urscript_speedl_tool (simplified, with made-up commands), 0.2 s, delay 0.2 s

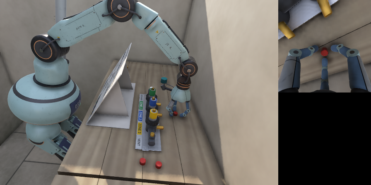R 227 504 639, 0 100 0, 87 0 49, 41, tips 0 -28 146, 25 14 146, -24 15 146. Base. Camera 521, 4 53 85, 100 -8 0

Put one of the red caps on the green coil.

speedl(in_tool([0.000, 0.000, 0.000, 0.00, 0.00, 0.00]), a=5)
rq_move(221)
set_thumb([0.000, 0.005, 0.000])
set_index([-0.007, -0.004, 0.000])
set_middle([0.007, -0.003, 0.000])
set_base([0.000, 0.000, 0.00])
